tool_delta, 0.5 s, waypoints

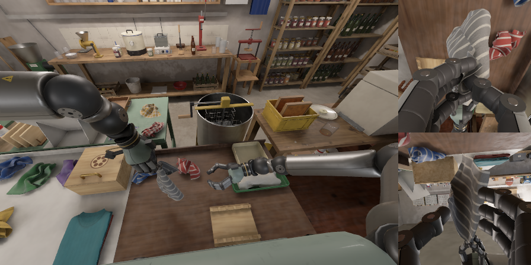R 56 597 274, -95 30 -10, 11 0 -99, 34, tips 0 -27 145, 23 25 147, 0 25 146, -23 24 147. L -162 430 241, 20 98 2, -11 0 99, 0, tips 0 8 145, 23 4 144, 0 -9 150, -23 4 144. Base. Camera 780, 0 73 69, 100 0 0

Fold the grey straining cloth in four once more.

R477483529503498501492t500506499i500495499m500495499r500495499 L500500500t500488494i500500500m500514494r500500500 B500500500
